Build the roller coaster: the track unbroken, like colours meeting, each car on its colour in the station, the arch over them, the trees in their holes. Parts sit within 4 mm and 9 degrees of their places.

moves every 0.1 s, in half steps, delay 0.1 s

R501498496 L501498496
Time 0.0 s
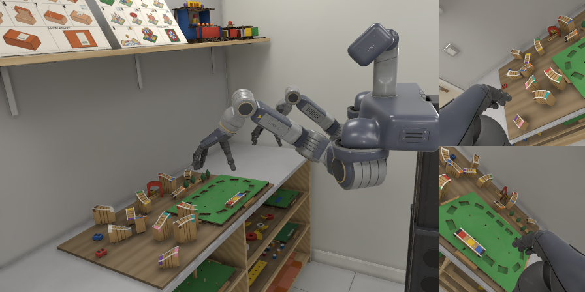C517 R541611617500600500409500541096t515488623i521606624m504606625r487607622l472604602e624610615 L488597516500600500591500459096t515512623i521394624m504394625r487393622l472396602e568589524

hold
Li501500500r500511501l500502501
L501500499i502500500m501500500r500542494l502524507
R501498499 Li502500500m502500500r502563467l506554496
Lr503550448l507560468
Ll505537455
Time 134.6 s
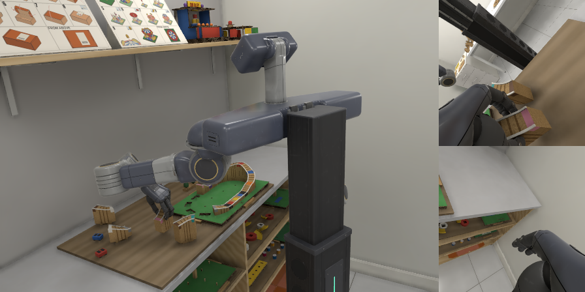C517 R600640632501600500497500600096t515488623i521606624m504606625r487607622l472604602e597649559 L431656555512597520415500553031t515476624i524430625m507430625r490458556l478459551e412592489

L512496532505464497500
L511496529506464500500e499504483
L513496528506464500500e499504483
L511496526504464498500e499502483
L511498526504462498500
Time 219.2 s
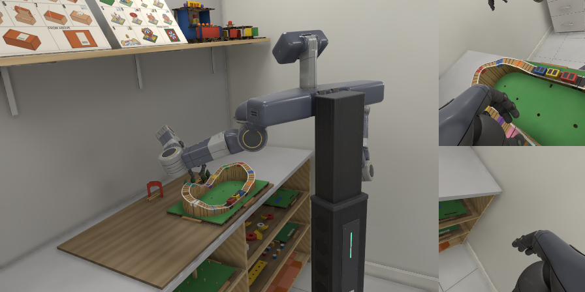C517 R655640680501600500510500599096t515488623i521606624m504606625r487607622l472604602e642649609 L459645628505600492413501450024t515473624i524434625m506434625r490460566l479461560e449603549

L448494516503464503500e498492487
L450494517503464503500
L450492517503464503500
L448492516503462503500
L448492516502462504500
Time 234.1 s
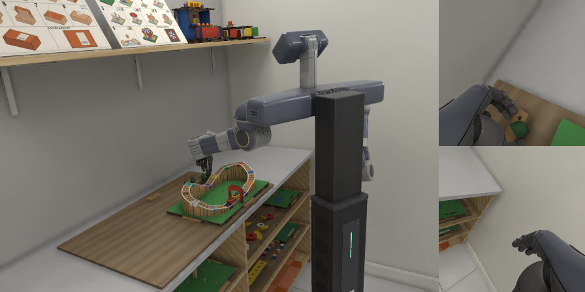C517 R656640680500600500510500599096t515488623i521606624m504606625r487607622l472604602e642649609 L469668696500600500547500412039t515480624i523426625m507426625r490460566l478461560e469604595

L500516497t500488500m500513500e506500505
Lt500490500i500511500m500506500
Lt500501499i500502500m500500499
Lt501495498i500501499m500503498l501500499
Lt502489496i499503498m499506497r500500497l501500497
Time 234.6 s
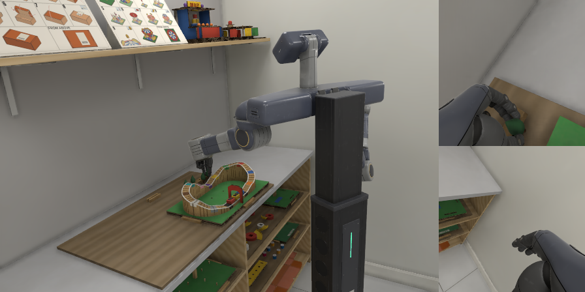C517 R656640680500600500510500599096t515488623i521606624m504606625r487607622l472604602e642649609 L468671697500600500547500412021t514473625i524436626m507436625r490460566l478461560e470605596

Lm499506498
Lt501490498i499504499r500500497l501500497
Li499505499r500500497l501499497
hold
L500492497r500500497l500500498
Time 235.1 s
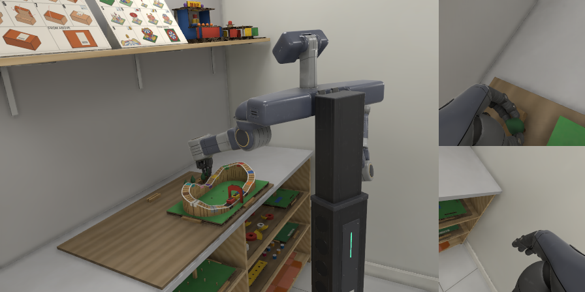C517 R656640680500600500510500599096t515488623i521606624m504606625r487607622l472604602e642649609 L468671696500600500547500412019t515471624i523436625m506437625r490460561l479461555e470605596

L500484497t500489497r500499497l500500498
L500470497l500500498
L500462497i500506498r500499498l500499498
L500474497r500499498
Lt500489497l500499499
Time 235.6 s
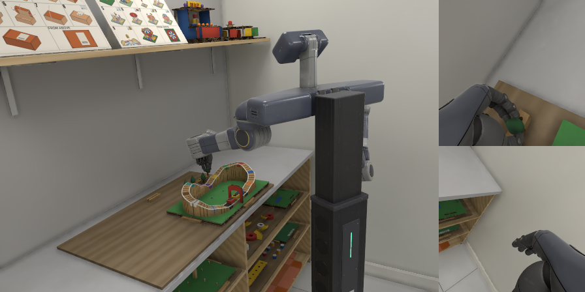C517 R656640680500600500510500599096t515488623i521606624m504606625r487607622l472604602e642649609 L468665697500600500547500412019t515470624i524436625m506437625r490459558l479460552e469603595

Lm500506498r500499499l500499499
Lt501488496r499499499
L501496496r499499499
L501480496500502500500t501487497l500499500
L503460494500504500500t501487497
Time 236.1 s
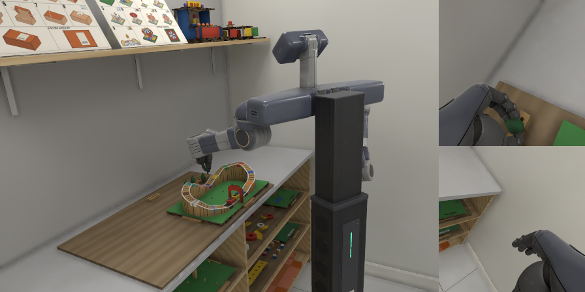C517 R656640680500600500510500599096t515488623i521606624m504606625r487607622l472604602e642649609 L469664696500600500547500412019t515470624i524436625m506437625r490458556l478459551e469602595

L508440488501508499500i499507499r500499500
L517426478501514499500e472470480
L533426460500518500500e466468469
L549432445500522500500e464476459
L562448434501524499500e467486456
